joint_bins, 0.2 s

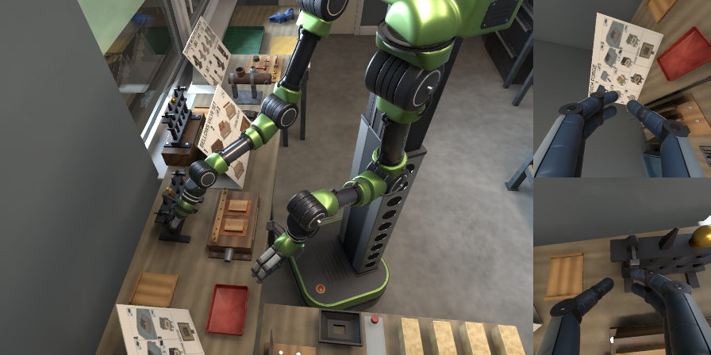R joints -22 23 60 12 -33 117, 705 -16 181, 52 -25 -82, -42 -91 1, 22, tips 0 -20 145, 12 19 147, -12 19 147. L joints 21 -15 131 4 -100 3, 469 360 338, 79 28 -55, -49 -27 -83, 12, tips 0 15 146, 12 -14 147, -12 -14 147. Torso joints 832. Base. Camera 514 754 1214, -14 -63 -77, -96 28 -6

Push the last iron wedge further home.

129 130 123 131 131 125 46 128 128 128 128 128 128 128 128 128 128 128 128 128 128 128 25 128 128 128 128 128 128 128 128 128 128 128 128 128
